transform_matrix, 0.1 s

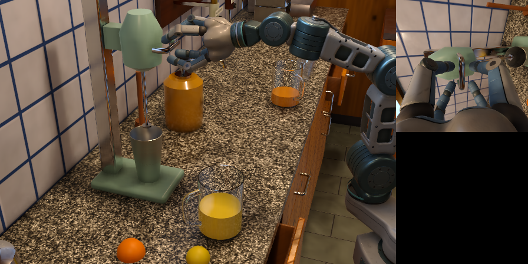R 546 -409 442, 78 -57 -26, 27 68 -68, 50, tips 0 -35 157, 35 0 158, 0 34 157, -35 0 157. Camera 826 715 834, -25 -84 -48, -96 29 -1
matrix: -0.566 0.272 0.778 0.546 -0.459 0.680 -0.572 -0.409 -0.685 -0.681 -0.260 0.442; gripper: 0.050; thumb: 0.000 -0.035 0.157; index: 0.035 0.000 0.158; middle: 0.000 0.034 0.157; ring: -0.035 0.000 0.157

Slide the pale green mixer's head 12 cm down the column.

gripper: 0.037; thumb: 0.000 -0.026 0.157; index: 0.026 0.000 0.158; middle: 0.000 0.026 0.157; ring: -0.027 0.000 0.157
